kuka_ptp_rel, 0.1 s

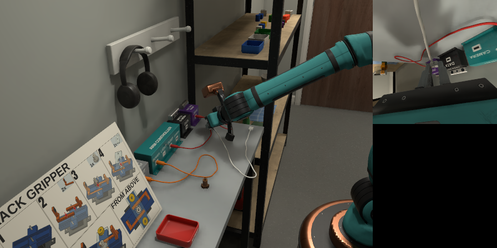R joints -22 -3 123 -61 44 93, 679 107 77, 65 -39 -65, 51 86 0, 17. Camera 157 1160 682, 46 -76 -45, -86 -50 -3

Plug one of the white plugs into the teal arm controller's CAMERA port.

PTP_REL {A1 0.36, A2 0.10, A3 -0.10, A4 0.56, A5 -3.36, A6 -3.34}
GRIP(0.0)
